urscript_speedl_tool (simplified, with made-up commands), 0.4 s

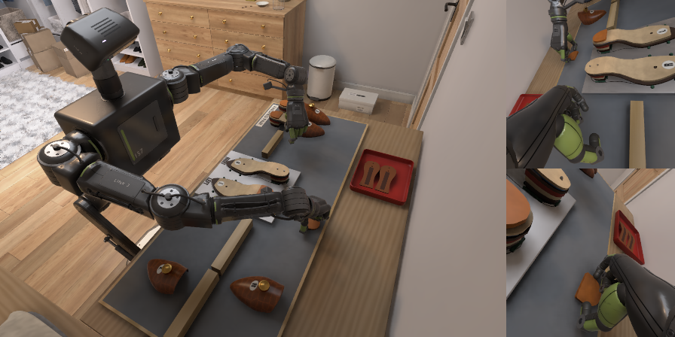R 142 761 545, 10 99 -9, 59 1 81, 28, tips 17 18 107, 16 78 108, 6 44 67, -10 41 60, -22 40 54. L 100 686 885, -12 99 7, -12 -9 99, 27, tips 16 -18 106, 16 -76 108, 6 -44 74, -9 -40 66, -22 -39 59. Base. Camera 775, -3 69 72, 100 5 0

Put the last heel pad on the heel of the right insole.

right: speedl(in_tool([-0.002, -0.002, -0.023, 0.00, 0.00, 0.00]), a=5)
right: rq_move(221)
right: set_thumb([0.000, 0.006, -0.002])
right: set_index([0.000, -0.007, -0.002])
right: set_middle([0.000, 0.000, -0.002])
right: set_ring([-0.002, 0.000, -0.002])
right: set_little([0.000, 0.000, 0.000])
left: speedl(in_tool([0.000, 0.000, 0.000, 0.00, 0.00, 0.00]), a=5)
left: rq_move(185)
left: set_thumb([0.000, 0.000, 0.000])
left: set_index([0.000, 0.000, 0.000])
left: set_middle([0.000, 0.000, 0.000])
left: set_ring([0.000, 0.000, 0.000])
left: set_little([0.000, 0.000, 0.000])
set_base([0.000, 0.000, 0.000])
